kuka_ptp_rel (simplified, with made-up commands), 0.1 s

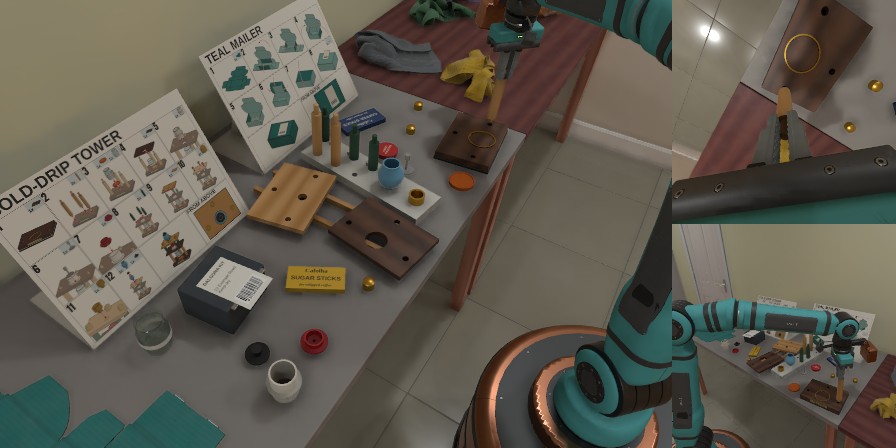R joints 39 5 97 0 77 1, 566 -407 174, 2 -1 -100, 64 77 1, 10. Camera 210 736 821, 42 -55 -72, -80 -60 0

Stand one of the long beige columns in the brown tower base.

PTP_REL {A1 -0.02, A2 -0.06, A3 0.29, A4 0.00, A5 -0.23, A6 0.01}
GRIP(0.4)
